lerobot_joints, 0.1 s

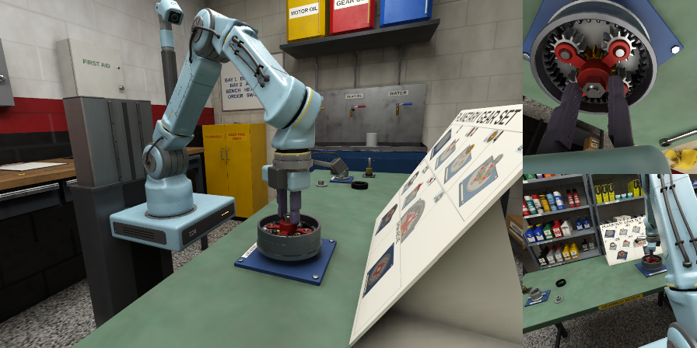R joints 10 35 -16 97 -3 58 78, 552 -191 85, 0 1 -100, 82 -58 0, 29. Torso joints 495. Camera 698 -627 256, -42 88 -20, 90 42 -3
{"j1.pos": 10.1, "j2.pos": 35.0, "j3.pos": -16.4, "j4.pos": 97.1, "j5.pos": -2.9, "j6.pos": 58.2, "j7.pos": 77.9, "grip.pos": 40, "t1.pos": 495.0}

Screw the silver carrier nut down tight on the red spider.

{"j1.pos": 14.1, "j2.pos": 34.5, "j3.pos": -9.5, "j4.pos": 96.8, "j5.pos": -8.1, "j6.pos": 57.8, "j7.pos": 57.2, "grip.pos": 40, "t1.pos": 495.0}
